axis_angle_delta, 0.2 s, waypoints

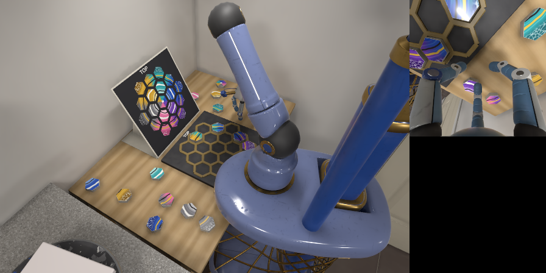R 168 -362 70, 0 2 -100, -16 -99 -2, 49, tips 0 -33 147, 28 16 147, -28 16 147. Base. Camera 168 542 892, 12 -66 -74, -99 -17 -1

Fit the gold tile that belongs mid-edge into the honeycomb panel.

position: 0.2 -6.9 0.0; rotation: -0.05 -0.08 1.00 7.5; gripper: 4.9; thumb: 0.0 0.0 0.0; index: 0.0 0.0 0.0; middle: 0.0 0.0 0.0
base: 0.0 0.0 0.0
